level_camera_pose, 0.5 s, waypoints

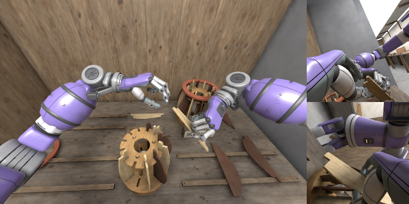R 127 337 251, -75 66 6, -21 -16 -96, 25, tips 17 20 106, 16 74 107, 6 45 63, -10 42 56. L 25 240 287, 70 67 -23, -71 70 -9, 20, tips 15 -29 124, 23 -64 125, 6 -65 125, -10 -40 66. Base. Camera 558, 0 64 77, 100 0 0
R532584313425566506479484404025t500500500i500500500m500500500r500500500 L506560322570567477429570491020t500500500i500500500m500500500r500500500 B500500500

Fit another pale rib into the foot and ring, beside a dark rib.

R532584313426567506479484404009t501506499i501494498 L512558320571565474433574503020t500499501r500500501
